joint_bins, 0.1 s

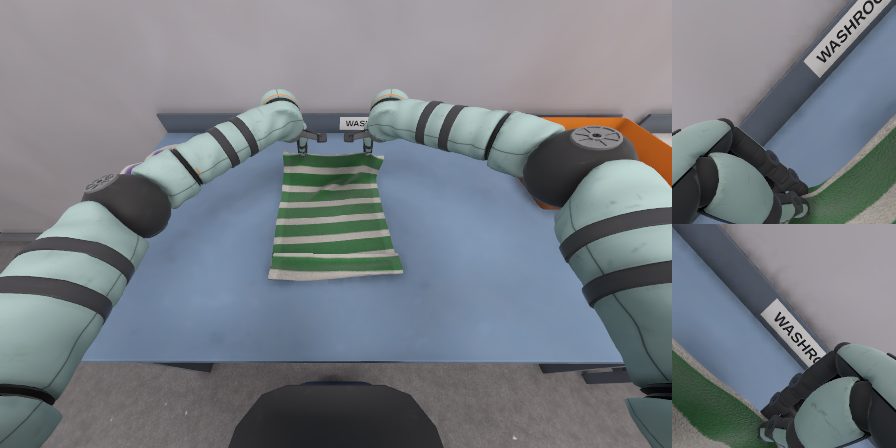R joints 102 35 -89 60 78 -59 78, 744 -90 896, 13 0 -99, 99 0 13, 0, tips 13 32 105, 18 42 105, 3 44 107. L joints 88 32 -59 61 64 -74 72, 743 93 897, 14 0 -99, -99 0 -14, 0, tips 12 -32 105, 18 -42 106, 3 -40 105. Torso joints 173. Base. Head 0 40. Camera 192 0 1279, 60 0 -80, 0 -100 0

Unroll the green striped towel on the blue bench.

124 122 128 117 124 135 124 0 128 128 128 128 128 128 128 128 128 128 122 127 115 122 139 123 0 128 128 128 128 128 128 128 128 128 128 128 128 128 128 128
